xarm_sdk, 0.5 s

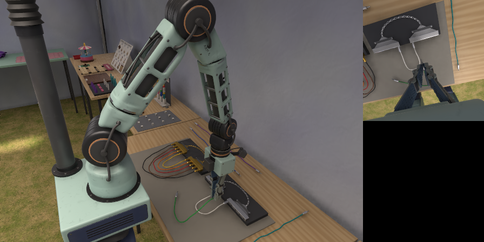R 368 -28 125, -2 1 -100, 1 -100 -1, 8. Base. Camera -49 -586 791, 40 79 -47, 89 -46 -1
arm.set_servo_cartesian([368.4, -27.7, 124.6, -179.7, 1.2, 0.6])
arm.set_gripper_position(49)
base.move(0.0, 0.0, 0.0)

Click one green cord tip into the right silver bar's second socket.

arm.set_servo_cartesian([388.0, -12.8, 54.6, -180.2, 0.6, 0.7])
arm.set_gripper_position(0)
base.move(0.0, 0.1, 0.0)
